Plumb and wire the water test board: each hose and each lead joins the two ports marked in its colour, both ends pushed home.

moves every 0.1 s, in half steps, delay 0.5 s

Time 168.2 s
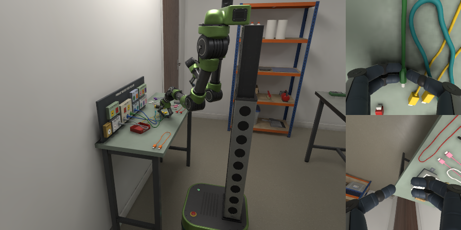C521 R554620729498596529405507470026t500478630i512522630m488521631e577616647 L487669666498600506409496542007t500512627i512489628m488488629e536607576

L501500496
L501486496
L501466498
L501430498
L501406498
L503422497
L503456497
hold
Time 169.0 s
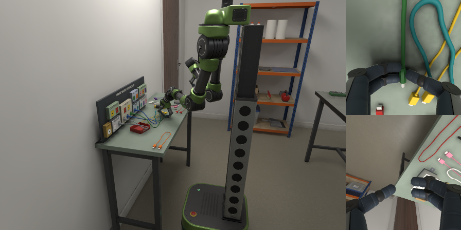C521 R554621729498596529405507470026t500478630i512522630m488521631e577616647 L487668666498600505409496542006t500511627i512488629m488488630e536607575

hold
hold
L498476494
L493452485500498500500
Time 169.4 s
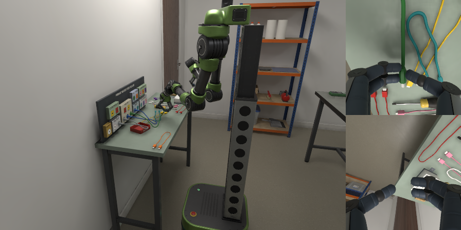C521 R554620729498596529405507470026t500478630i512522630m488521631e577616647 L487654666498600506409496542006t500511627i512488629m488488630e536607575

L481426464500490500500
L469414438500482500500
L455416413499472498500
L446426397499464498500
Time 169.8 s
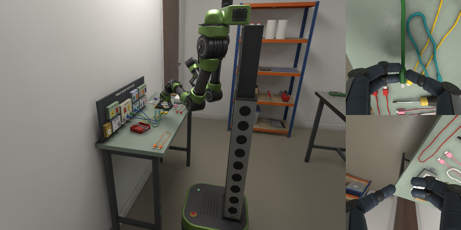C521 R554620729498596529405507470026t500478630i512522630m488521631e577616647 L487654666498600505409496542006t500511627i512488629m488488630e536607575

L439444387498458499500
L435460380498454499500
L434476376498450499500
L433486374500446500500
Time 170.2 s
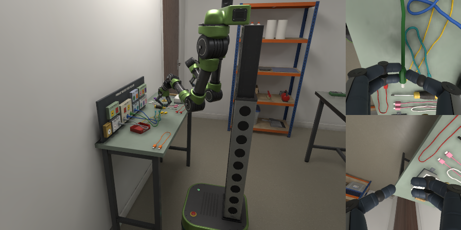C521 R554620729498596529405507470026t500478630i512522630m488521631e577616647 L483642660498600506407496536006t500511627i512488629m488488630e535608574

L432490372500444500500
L432492372500442500500
L432492372499442498500
L432492372498440499500
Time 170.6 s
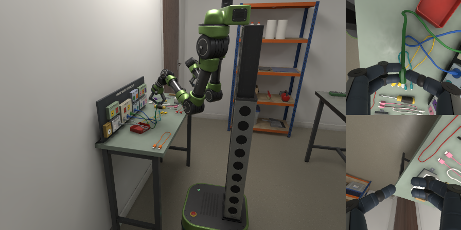C521 R554620729498596529405507470026t500478630i512522630m488521631e577616647 L471632638498600505400497508006t500511627i512488629m488488630e533610566

L433492374498440501500
L433490374498440501500
L433490374500442500500
L432490372500442500500
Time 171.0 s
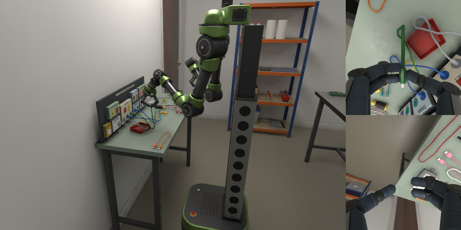C521 R554620729498596529405507470026t500478630i512522630m488521631e577616647 L459631616497600505403498474006t500511627i512488629m488488630e531611560

L432492372500444500500
L431490375500448500500
L431488375500450500500
L433486374498454501500
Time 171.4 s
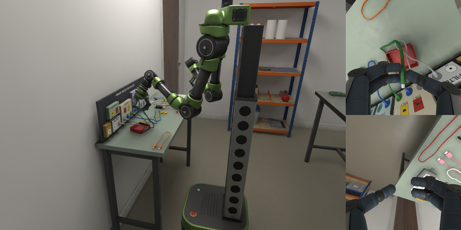C521 R554620729498596529405507470026t500478630i512522630m488521631e577616647 L447629594496600503419499442006t500511627i512488629m488488630e526611557

L436484377498460501500
L440482384498466501500
L450484402500474500500
L461484424500480500500
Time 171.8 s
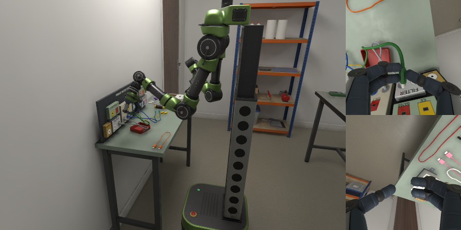C521 R554620729498596529405507470026t500478630i512522630m488521631e577616647 L436628575496600503439500421006t500511627i512488629m488488630e521610554

L477490452
hold
hold
hold
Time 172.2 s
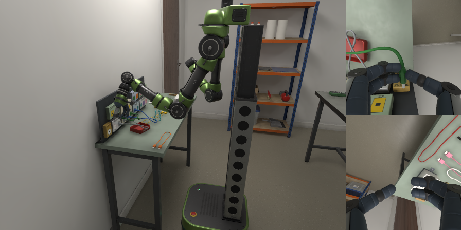C521 R554620729498596529405507470026t500478630i512522630m488521631e577616647 L425626555495600502459500409006t500511627i512488630m488488630e512607550

hold
L501498498
B500496500
B500488500
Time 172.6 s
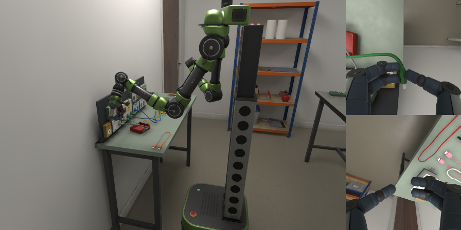C521 R554620729498596529405507470026t500478630i512522630m488521631e577616647 L421624547495600502466500406006t500511627i512486631m488488630e507605547

B500480499
B499472499
B499464499
B500457499
B500451498
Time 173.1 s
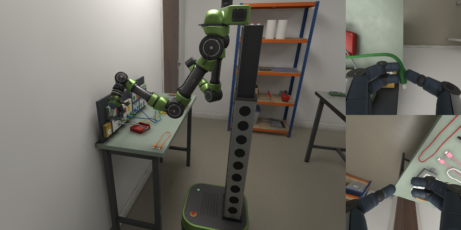C521 R554620729498595530405507471026t500478630i512522630m488521631e578616649 L421625548495600502466500406006t500511627i512486631m488488630e507605550

B499446498
B499442499
B499439499
B499436498
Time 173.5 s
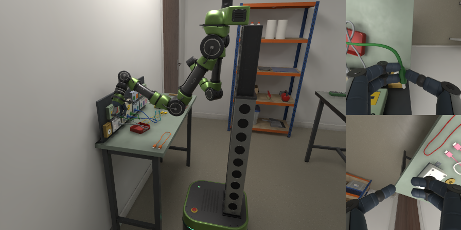C521 R558620743498595530405507471026t500478630i512522630m488521631e582616663 L424624561495600502465500406006t500511627i512487630m488488630e511605564

B499434498
B499434498
B499435498
B499436498
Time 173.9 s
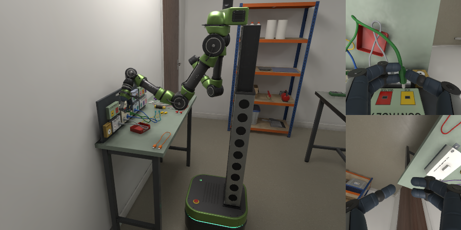C521 R565620766498595530405507471026t500478630i512522630m488521631e589616688 L431624586495600501465500407006t500511627i512488630m488488630e517605589

B499439498
B499443498
B500448499
B500453499
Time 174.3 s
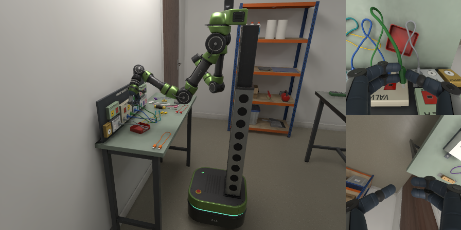C521 R574620795498596529404507472026t500478630i512522630m488521631e597616716 L438624615495600501464500407006t500511627i512488630m488488630e525605618

B499460499
B499467499
B500474499
B500482499
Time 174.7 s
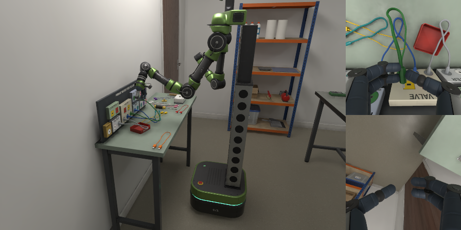C521 R581621818498596529404507472026t500478630i512522630m488521631e602616735 L445624639495600501463499407006t500511627i512488630m488488630e530605637

B500490500
hold
hold
hold
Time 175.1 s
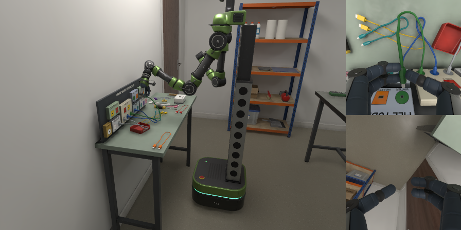C521 R586621836498596529404507472026t500478630i512522630m488521631e608616753 L449624657495600501463499407006t500511627i512488630m488488630e535605655

hold
hold
L487502498
L470508492500498500500
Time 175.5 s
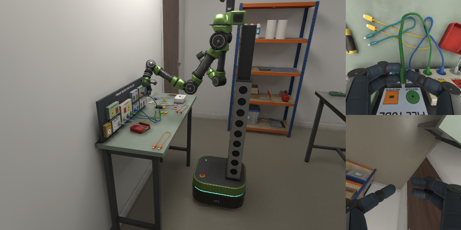C521 R588621841498596529404507473026t500478630i512522630m488521631e609616758 L451624662495600501463499407006t500511627i512488630m488488630e536605660

L450516486500496500500
L440522487500496500500
L441520493
L454516499
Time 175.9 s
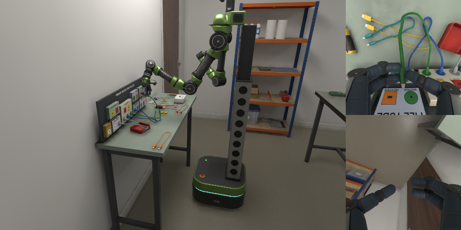C521 R588620840498596529404507473026t500478630i512522630m488521631e609616758 L451624662495600501463500407006t500511627i512488630m488488630e536605660

L473508502
hold
L500500500
hold
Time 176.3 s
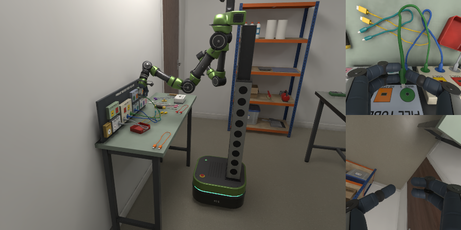C521 R588620840498596529404507473026t500478630i512522630m488521631e609616758 L442627660496600501465500406006t500511627i512488630m488488630e529601660

hold
hold
L498498499499502498500
L494498500499506496500
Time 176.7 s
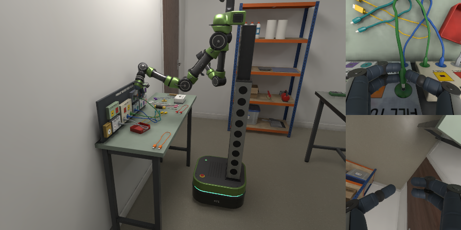C521 R588620840498596529404507473026t500478630i512522630m488521631e609616758 L437629660496600501465500406006t500511627i512488630m488488630e527599660

L492496500499506496500
L492498500
L490498501
L490498501
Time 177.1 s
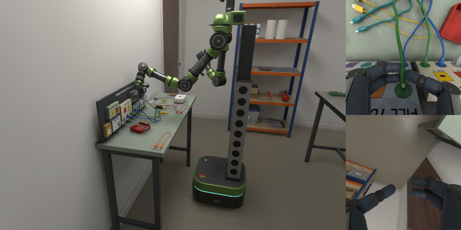C521 R588620840498596529404507473026t500478630i512522630m488521631e609616758 L437629660495600501465499406006t500511627i512488630m488488630e527599660

L489498503
L487496504
hold
hold
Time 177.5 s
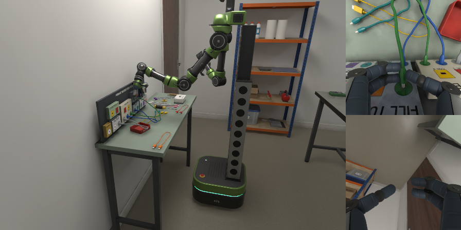C521 R588620840498596529404507473026t500478630i512522630m488521631e609616758 L435629660497600501462500407006t500511627i512488630m488488630e525598661

hold
hold
hold
hold
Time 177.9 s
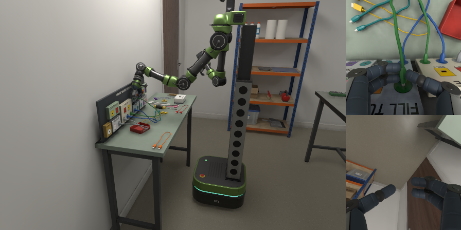C521 R588620840498596530404507473026t500478630i512522630m488521631e609616758 L434629661498600501462500407006t500511627i512488630m488488630e524596661

L487498504t500485490i500514493m500515492
L476496505t500481485i500517490m500518489
L471494507
L469494509i500518490
L475494507t500483487m500519488
L479494506i500518489
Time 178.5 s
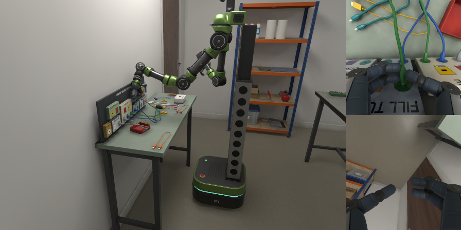C521 R588620840498596529404507473026t500478630i512522630m488521631e609616758 L433629661498600501462500407006t500511627i512488630m488488630e523596661

L490496503
L502498499
L508498498
L508498500
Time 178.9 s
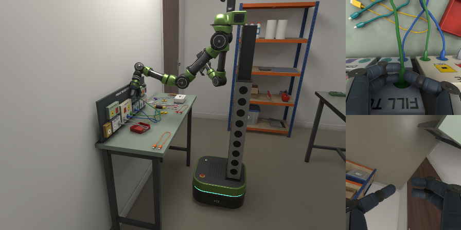C521 R588620840498596530404507472026t500478630i512522630m488521631e609616758 L431629661498600501462500407004t500508625i512487630m488487631e520594662

L504498501
L499498502
hold
hold
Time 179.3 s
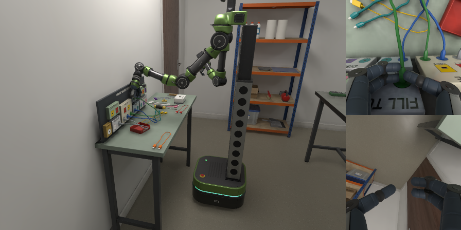C521 R588620840498596530404507473026t500478630i512522630m488521631e609616758 L431629661497600501462500407003t500508625i512487630m488488631e521594662

hold
hold
Lt500486490i500516490m500517489
Lt500496497i500507495m500507494
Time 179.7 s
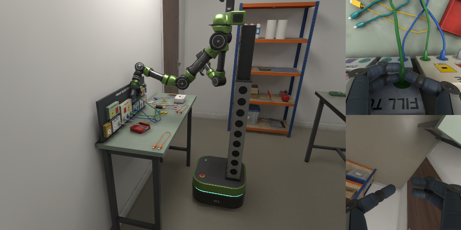C521 R588620840498596530404507473026t500478630i512522630m488521631e609616758 L432629661497600501462500407003t500508625i512488630m488488631e522595661

L500498500t500509503i500496499m500496499
Lt500513505i500492500m500491500
Lt500514505i500491501m500490501
Lt500509503m500492501
Lt500502500i500498500m500494500
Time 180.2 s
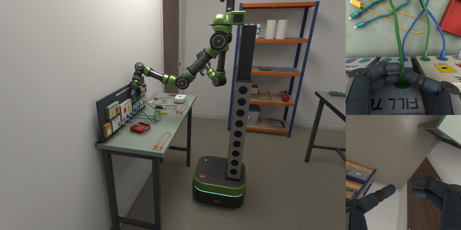C521 R588620840498596530404507473026t500478630i512522630m488521631e609616758 L432629661498600501462500407004t500509625i512487630m488488631e522595661

hold
hold
Lm500502500
Lm500503500
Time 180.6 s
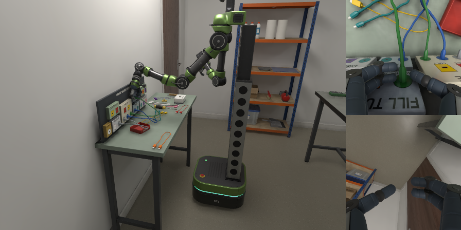C521 R588620840498596529404507473026t500478630i512522630m488521631e609616758 L431629661497600501462500407025t500522630i512480631m488480631e522595661

L502496499m500503500
L506484500
L513466502
L523452522
L538452556
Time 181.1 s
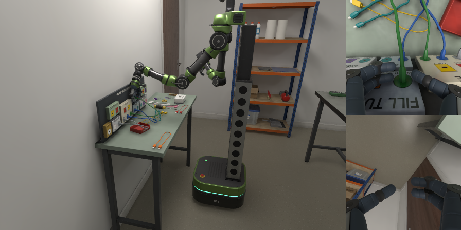C521 R588620840498596529404507473026t500478630i512522630m488521631e609616758 L431629661497600501462500407028t500522629i512479630m488476631e522595661

L548460590500498500500
L555474615498496501500
L559490626499496502500
L560502630497498505500
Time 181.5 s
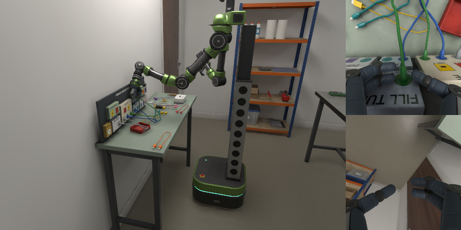C521 R588620840498596529404507473026t500478630i512522630m488521631e609616758 L432627662497600501462500407027t500522629i512479630m488478631e522595662

L559524626499498504500
L554548617499498504500
L548572605500496500500
L542586590499494498500
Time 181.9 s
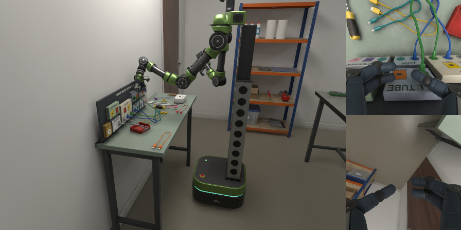C521 R588620840498596530404507473026t500478630i512522630m488521631e609616758 L440619677496600500463499407026t500522629i512479630m488479631e525596670

L534582571499492498500
L526570553
L518548532
L511524516
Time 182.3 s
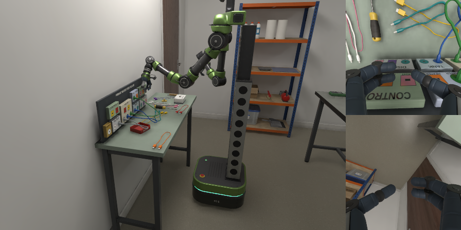C521 R588620840498596529404507473026t500478630i512522630m488521631e609616758 L449624699494600499465497406026t500522629i512479630m488479631e532598678

hold
L502500499
hold
hold
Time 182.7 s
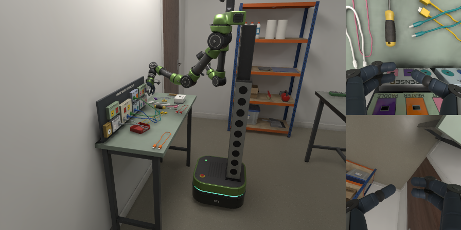C521 R588620841498596529404507473026t500478630i512522630m488521631e609616758 L454637711495600498468496405026t500522629i512479630m488479631e534598681

B500497500
B500488500
B500474500
B501462500
B501453500
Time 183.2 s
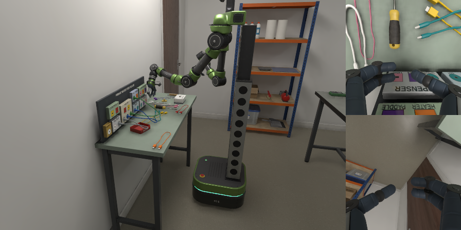C521 R588620840498596529404507473026t500478630i512522630m488521631e609616758 L456640713495600498468496405026t500522629i512479630m488479631e534598682

B501447500
B501446500
B501449500
B501456500
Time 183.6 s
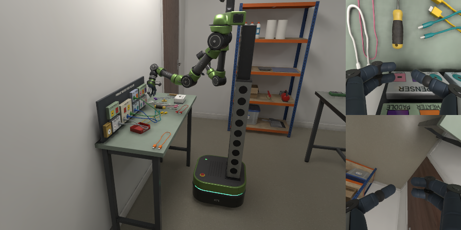C521 R589619846499595530404507473026t500478630i512522630m488521631e612616767 L457640718495600499468497405026t500522629i512479630m488479631e537598692

B501465500
B500477500
B500490500
hold
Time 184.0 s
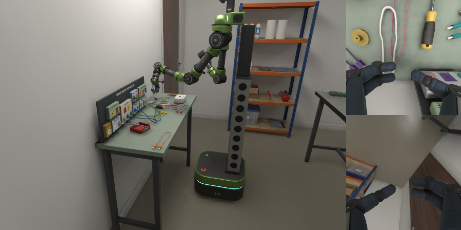C521 R595621868498596529404507473026t500478630i512522630m488521631e616616785 L462640740495600498468496405026t500522629i512479630m488479631e541598709

hold
hold
hold
hold
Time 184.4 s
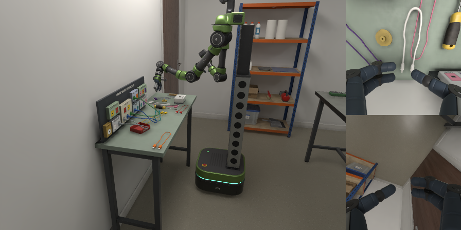C521 R599621884498596529404507473026t500478630i512522630m488521631e620616800 L466640756495600498468496405026t500522629i512479630m488479631e545598724

hold
hold
hold
hold
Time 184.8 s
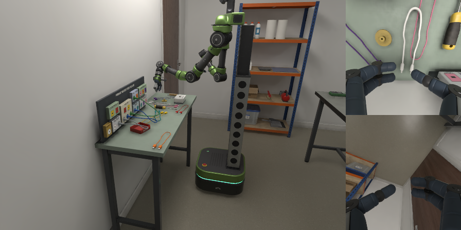C521 R598620882498595530404507473026t500478630i512522630m488521631e620616800 L466640754495600498468497405026t500522629i512479630m488479631e545598724

L485522498
L470546503
L452570506
L444582508
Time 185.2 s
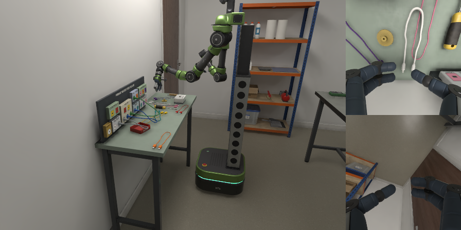C521 R599621884498596529404507473026t500478630i512522630m488521631e620616800 L467640756495600498468496405026t500522629i512479630m488479631e545598725

L452576506
L465560502
L483536499
hold
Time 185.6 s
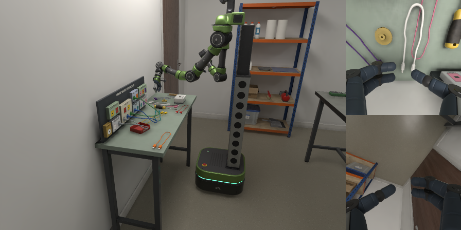C521 R599620883498596529404507473026t500478630i512522630m488521631e620616800 L464643756495600498468496405026t500522629i512479630m488479631e544597725

L499502498
hold
hold
hold
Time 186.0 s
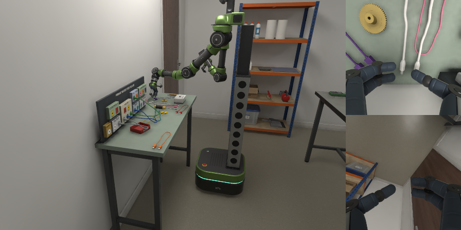C521 R599620883498596529404507473026t500478630i512522630m488521631e620616800 L455657757495600498468496405026t500522629i512479630m488479631e536589729

L500516500
L498532501499502498500
L500544500
L499544498
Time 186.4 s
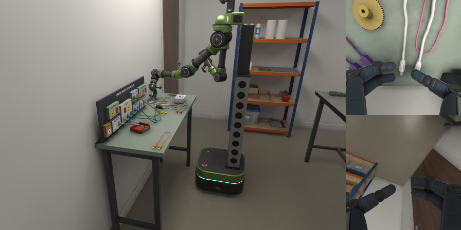C521 R599620883498596529404507473026t500478630i512522630m488521631e620616800 L454659757495600498468497405026t500522629i512479630m488479631e535588729

L501538498
L501528498
hold
L503506497
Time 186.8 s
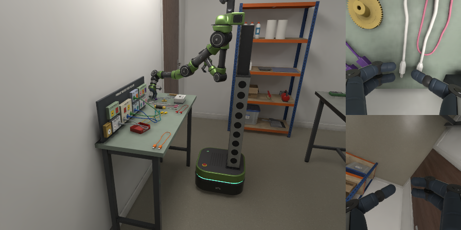C521 R599620883498596529404507473026t500478630i512522630m488521631e620616800 L454663758496600498468496405026t500522629i512479630m488479631e533586730

Lt500500501
Li500499501
hold
hold
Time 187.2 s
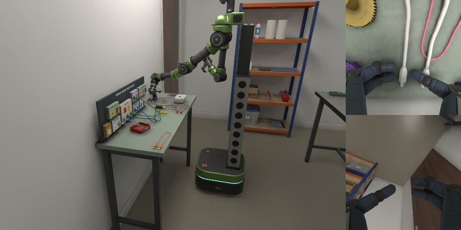C521 R599620883498596529404507473026t500478630i512522630m488521631e620616800 L454668758496600498468496405026t500522629i512479630m488479630e530583732

Lt500496501i500504501m500505500
hold
Lt500496501i500504501m500505500
Lt500496500i500504500m500505500
Lt500496500i500504500m500505500
Lt500496500i500504500m500505500
